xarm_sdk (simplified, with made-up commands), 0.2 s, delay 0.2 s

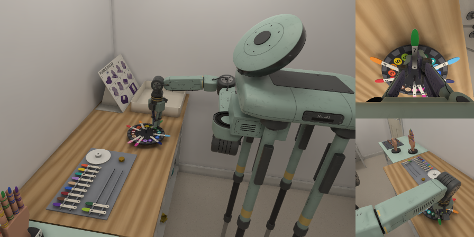R 591 -353 63, 2 4 -100, -85 52 0, 12. Base. Camera 358 928 853, 7 -86 -50, -99 -12 7
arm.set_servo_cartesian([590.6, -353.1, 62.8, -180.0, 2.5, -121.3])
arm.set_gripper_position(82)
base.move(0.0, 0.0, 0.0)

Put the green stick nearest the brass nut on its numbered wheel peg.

arm.set_servo_cartesian([590.6, -352.4, 57.1, -179.8, 2.5, -121.2])
arm.set_gripper_position(68)
base.move(-0.1, -0.2, 0.0)
